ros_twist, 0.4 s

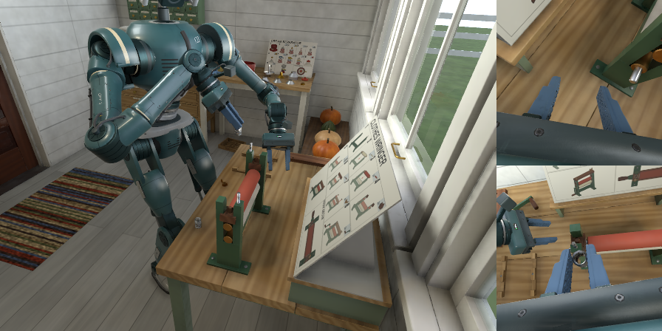R 426 -57 1031, 55 33 -77, 51 -86 0, 20. L 488 101 836, 45 -45 -77, -71 -70 -1, 51. Base. Camera 948 -650 1360, -54 67 -51, 76 64 4

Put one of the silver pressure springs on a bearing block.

right_twist: {linear: {x: 0.095, y: 0.087, z: -0.068}, angular: {x: 0.01, y: -0.01, z: -0.24}}
right_gripper: {position: 0.000}
left_twist: {linear: {x: 0.000, y: 0.000, z: 0.000}, angular: {x: 0.00, y: 0.00, z: 0.00}}
left_gripper: {position: 0.051}
cmd_vel: {linear: {x: 0.000, y: 0.000}, angular: {z: 0.000}}
